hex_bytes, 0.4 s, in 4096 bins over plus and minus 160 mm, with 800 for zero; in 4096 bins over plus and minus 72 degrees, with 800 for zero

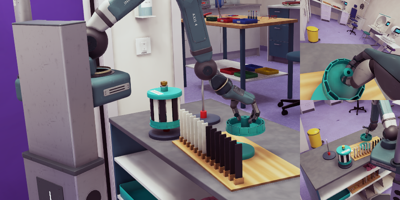R 303 483 1522, 13 94 32, 94 -1 -35, 23, tips 15 27 124, 21 64 125, 4 65 125. Base. Camera 628, -2 25 97, 100 6 0

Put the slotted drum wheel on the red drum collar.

CC954774386C8086CEEB5800800800800800800800800800800800800
